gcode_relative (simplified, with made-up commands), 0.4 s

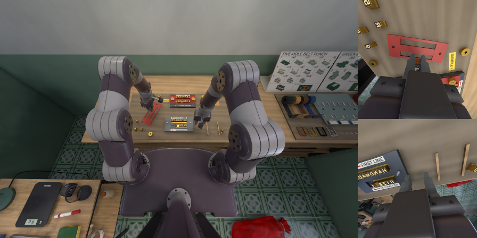R 355 -136 76, -2 3 -100, -9 -100 -3, 34. L 468 202 83, 3 6 -100, 91 -41 1, 15. Base. Head 0 62. Camera 7 0 793, 47 0 -88, 0 -100 0

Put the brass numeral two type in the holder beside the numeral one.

T1 G91 G1 X-21.4 Y-107.0 Z0.6 A2.6 B-2.9 C47.2 S34.3
T2 G91 G1 X-81.7 Y-107.7 Z1.3 A0.0 B0.2 C16.7 S9.3
